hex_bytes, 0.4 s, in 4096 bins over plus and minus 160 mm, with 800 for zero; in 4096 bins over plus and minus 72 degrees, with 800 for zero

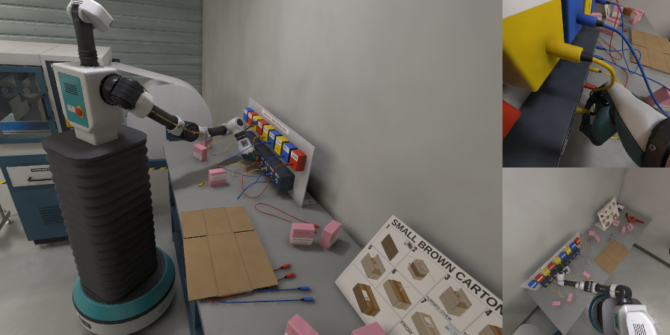R 82 700 1410, 39 90 20, 27 10 -96, 0, tips 16 36 106, 19 56 109, 6 43 65, -10 40 58, -21 38 54. Base. Camera 764, 4 47 88, 100 -9 0

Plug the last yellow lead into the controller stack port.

8057FF7EB7FC8027EE8597A5563949767B729588007FD85E8047FD8637F37FF8417FD802800
